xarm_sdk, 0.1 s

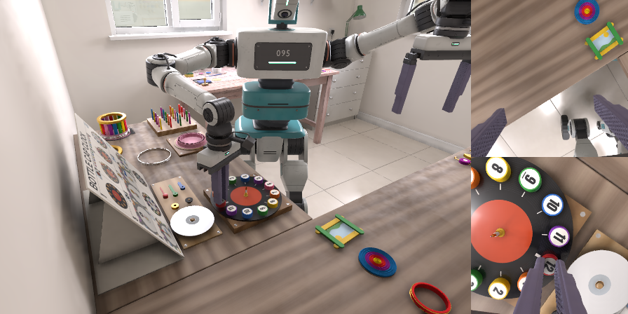R 547 -215 53, 0 0 -100, 81 -59 0, 16. L 520 301 316, 0 0 -100, 9 -100 0, 128. Base. Camera 1171 -182 537, -87 1 -49, 1 100 1
right.set_servo_cartesian([547.3, -215.0, 53.3, 179.9, 0.1, 54.2])
right.set_gripper_position(105)
left.set_servo_cartesian([520.4, 300.7, 315.7, -180.0, 0.0, 5.1])
left.set_gripper_position(850)
base.move(0.0, 0.0, 0.0)

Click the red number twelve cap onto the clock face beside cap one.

right.set_servo_cartesian([547.3, -215.0, 43.8, 179.9, 0.1, 54.2])
